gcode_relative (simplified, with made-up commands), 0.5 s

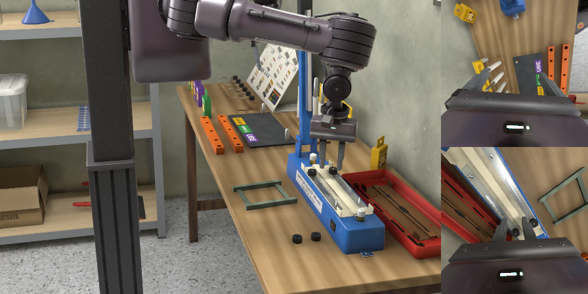R 434 -97 114, -1 0 -100, -88 48 0, 32. L 412 304 280, 19 -11 -98, -94 27 -22, 110. Base. Camera -105 -1372 726, 18 91 -38, 98 -20 -1

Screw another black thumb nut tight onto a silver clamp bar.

T1 G91 G1 X-56.2 Y-96.5 Z-0.1 A0.1 B-0.2 C45.9 S31.6
T2 G91 G1 X0.0 Y-0.4 Z0.1
